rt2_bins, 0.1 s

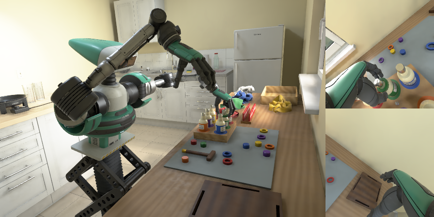R 534 -141 380, -1 0 -100, 100 0 -1, 96, tips 15 -12 123, 21 106 124, 4 106 125, -13 107 122, -28 104 102. L 503 374 125, 0 -1 -100, -100 -1 0, 41, tips 14 -18 124, 24 -73 126, 6 -73 125, -10 -42 56, -22 -42 51. Base. Camera 789 -793 509, -48 84 -27, 88 47 -8

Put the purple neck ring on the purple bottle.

0 128 128 128 128 128 128 0 128 128 128 128 128 128 128 128 128 128 128 128 128 128 128 128 128 135 128 128 128 131 129 126 128 128 128 128 128 128 128 127 127 131 127 127 127 128 128 128
